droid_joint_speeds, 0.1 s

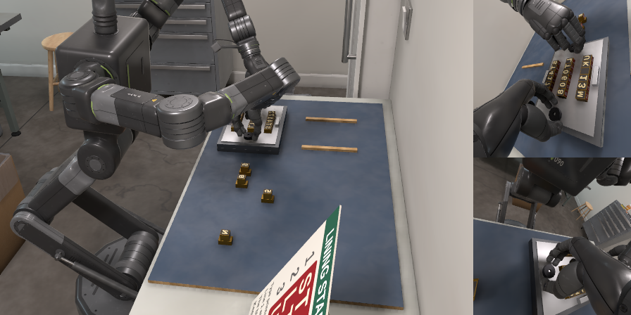R joints 100 30 -92 85 131 -91 -91, 426 -89 937, 0 1 -100, -83 55 0, 32, tips 15 23 124, 24 70 126, 6 71 125, -10 40 66, -21 39 60. L joints 145 33 -147 123 95 -17 30, 428 99 937, 0 0 -100, -65 76 0, 32, tips 15 -23 124, 24 -71 125, 6 -71 126, -10 -40 66, -21 -39 60. Torso joints 233. Base. Camera 632 -1305 1670, -16 82 -55, 99 17 -5

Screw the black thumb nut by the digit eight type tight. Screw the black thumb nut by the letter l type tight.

[0.12, -0.21, -0.17, -0.16, 0.06, -0.25, -0.52, 0.66, 0.000, 0.000, 0.000, 0.000, 0.000, 0.000, 0.000, 0.000, 0.000, 0.000, 0.000, 0.000, 0.000, 0.000, 0.000, -0.17, 0.15, 0.37, 0.20, -1.18, -0.68, 1.69, 0.66, 0.000, 0.000, 0.000, 0.000, 0.000, 0.000, 0.000, 0.000, 0.000, 0.000, 0.000, 0.000, 0.000, 0.000, 0.000, -0.001, 0.000, 0.000, 0.00]
